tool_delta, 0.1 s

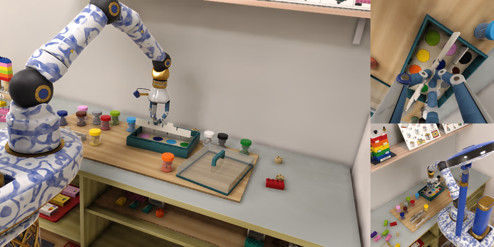R -70 511 1309, -1 100 0, 29 0 96, 0, tips 0 -10 146, 5 4 145, -5 4 145. Base. Camera 625, 3 36 93, 100 -10 0

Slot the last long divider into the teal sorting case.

R500501500500500500521t500521487i475485479m524486479 B500500500
